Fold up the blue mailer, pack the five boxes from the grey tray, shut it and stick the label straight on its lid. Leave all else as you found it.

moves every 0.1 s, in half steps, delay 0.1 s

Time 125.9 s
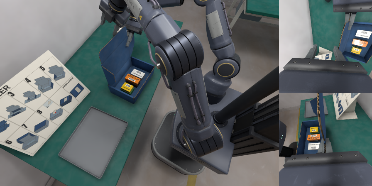C560 R481633400463564433412500548003e572573410 L464603392457587523577549458056e524561308

L538516479494500489500
L539522477494500485500
L534532479491500481500
L530542482487498478500
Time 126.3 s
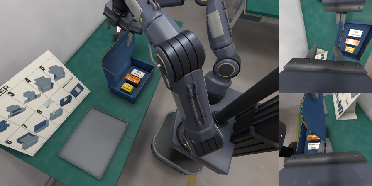C560 R481633400463564433412499548003e572573410 L472606388466592519581539456055e524560306

L524550485485498476500
L519554487486500474500
L513550492489500477500
L511550492489500479500
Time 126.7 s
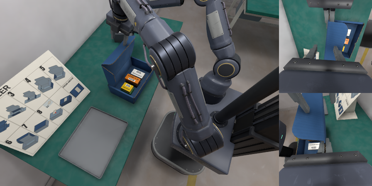C560 R481633400463564433412500548003e572573411 L476616386484598509586519453056e520565310

L509550493489500481500
L509548495490500483500
L505534495494500489500
L503518496
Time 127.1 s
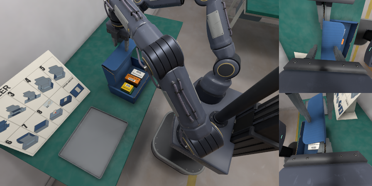C560 R481633400463564433412499548003e572573410 L477624385495600503588506452056e517569313

L501506496
hold
R500500498500500500527 L500502498500498502490
hold
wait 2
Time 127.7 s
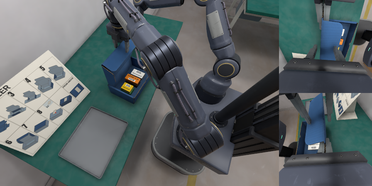C560 R481633400463564433412500548008e572573411 L477625385496600503588505453056e516569314

hold
hold
hold
L503502496
L507502493
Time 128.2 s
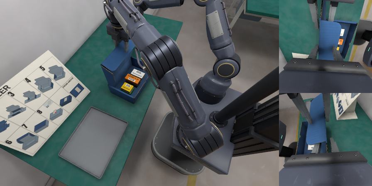C560 R481633400463564433412500548030e572573411 L477625385496600503588505453046e516569313

R514500514 L507502493
R533504536
R545508553
R548508556
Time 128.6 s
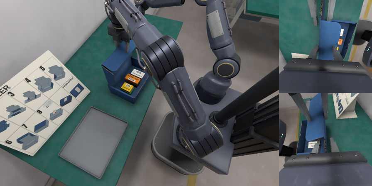C560 R484634403463564433412500548030e574573412 L478625384496600503588505453046e517568312

R550506540
R555504519
R552502485
R540500454
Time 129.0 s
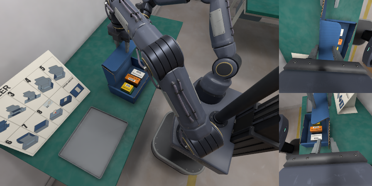C560 R496636412463564433412500548030e583571414 L479625384496600503588505453047e517568312

R521498433 L498500498500500502500
R506498423e507476473
R507504432 L511506491503500504500
R520512455 L530514480505500507500
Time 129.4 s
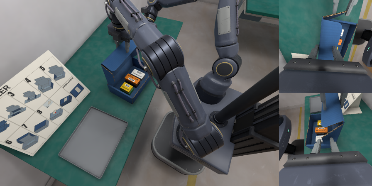C560 R500636400463564433412500548030e587565409 L479625384496600502588505452046e517567312

R533520472 L543520474506500511500
R535526477 L545524474506500513500
R534532479 L543528476508500513500
R532534482 L539532477508500513500
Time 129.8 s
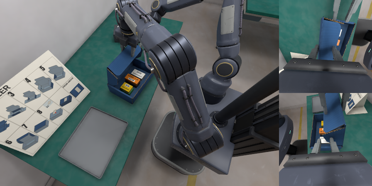C560 R506641395463564433412500548030e591563408 L487630379488599506587514452046e523559302

R528536484 L536536479506498511500
R527540488 L534542479506498511500
R525520507 L530544484508500511500
R527490533 L526546484508500511500
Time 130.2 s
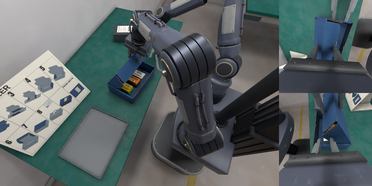C560 R511648393463564433412500548029e592564409 L494636376480597511586523454047e527556297

R518474544506500497500 L522546487505500509500
R505476540513500492500 L517544488503500506500
R491484525522498487500 L513540490500500500500
R484490516528500484500 L513538490497498494500
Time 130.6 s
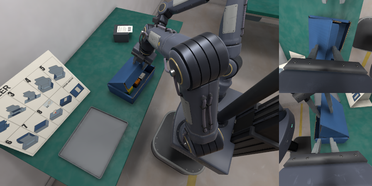C560 R515645400465568435412500548030e594563408 L499645373473595515583531454048e531554296

R478492513530500484500 L513534492494498487500
R475492511532500484500 L513528492489498479508
R475492511532500484500 L511528492486500472500
R475490509532500484500 L511534492483500466500
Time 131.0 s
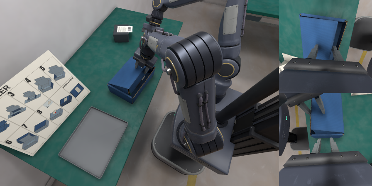C560 R510643404474584452412500548030e591560404 L502652371480597510586522454048e528556298

R475490511532500482500 L511530492484500468500
R475490511532500484500 L515518492486500474500
R477490511532500484500 L515514492489500479500
R477488511532500484500 L513518492492500483500
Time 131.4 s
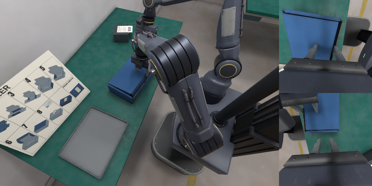C560 R504641407487596476412500547030e582560397 L505657370503600499588497452056e520562304

R477490511530500484500 L505518495494500489500
R475488511530500484500 L504516497
R483490508523500489500 L502510498
R494494501511500494500
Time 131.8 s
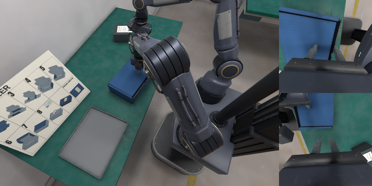C560 R499639410498600497412500547030e573561392 L506660369509600496587491452056e518564305

L504498497
R500500500 L504486497
L502456498
R502498498 L500424498e518482484
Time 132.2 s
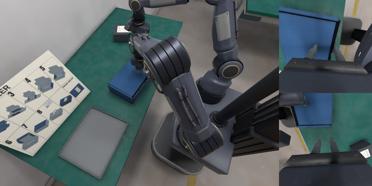C560 R499639410500600500412500548030e573561392 L506658369509599495587490452056e519563304

L502432498
L502468500
hold
hold
